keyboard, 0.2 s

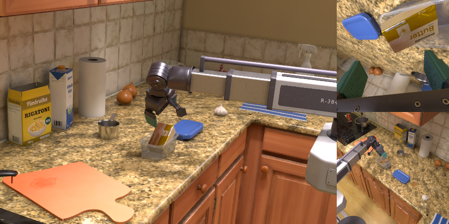R 10 499 1518, 9 82 57, -57 51 -64, 94. Base. Camera 649, 2 31 95, 100 -7 0

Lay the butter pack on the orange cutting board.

> d1 f5 w2 k3 e8 j3
